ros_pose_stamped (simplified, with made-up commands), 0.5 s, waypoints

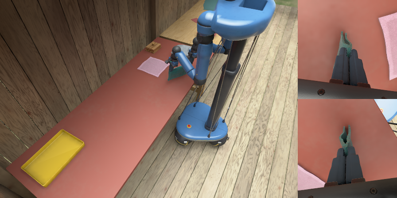R 251 -75 941, 9 9 -99, -86 50 -3, 6. L 365 122 941, 18 2 -98, 85 -50 14, 6. Base. Camera -254 1407 2055, 39 -57 -73, -84 -54 -3
right_pose: {position: {x: 0.2515, y: -0.0754, z: 0.9415}, orientation: {x: -0.499, y: 0.864, z: 0.018, w: 0.063}}
right_gripper: {position: 0.0057}
left_pose: {position: {x: 0.3648, y: 0.1221, z: 0.9409}, orientation: {x: 0.863, y: 0.496, z: 0.083, w: 0.035}}
left_gripper: {position: 0.0058}
base: {forward: 0.0000, left: 0.0000, turn_left: 0.000}

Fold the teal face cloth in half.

right_pose: {position: {x: 0.2212, y: -0.0459, z: 0.9396}, orientation: {x: -0.385, y: 0.918, z: 0.074, w: 0.051}}
right_gripper: {position: 0.0075}
left_pose: {position: {x: 0.3802, y: 0.1164, z: 0.9398}, orientation: {x: 0.918, y: 0.381, z: 0.107, w: 0.000}}
left_gripper: {position: 0.0072}
base: {forward: -0.0002, left: -0.0002, turn_left: 0.000}
